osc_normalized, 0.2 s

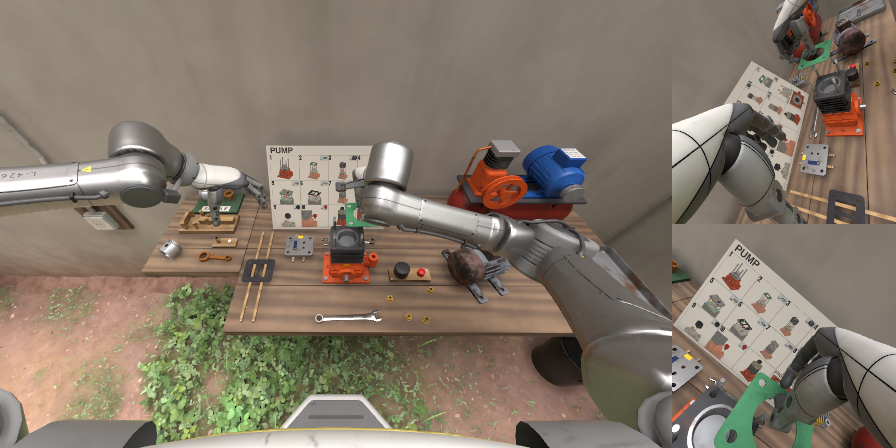R 607 -63 251, 3 1 -100, 99 12 3, 1, tips 18 39 123, 19 63 124, 7 48 68, -11 47 60. L 548 235 280, 0 0 -100, -62 79 0, 99, tips 9 7 134, 25 -109 135, 7 -109 136, -11 -109 131. Base. Head 0 49. Camera 134 1 712, 66 0 -75, 0 -100 0

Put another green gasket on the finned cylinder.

[-0.053, 0.160, -0.040, 0.010, -0.009, -0.119, 0.99, 0.000, 0.000, 0.000, 0.000, 0.000, 0.000, 0.000, 0.000, 0.000, 0.000, 0.000, 0.000, 0.000, 0.005, -0.001, 0.000, 0.000, 0.000, -0.92, 0.000, 0.000, 0.000, 0.000, 0.000, 0.000, 0.000, 0.000, 0.000, 0.000, 0.000, 0.000, 0.000, 0.000, 0.000, 0.000, 0.000]
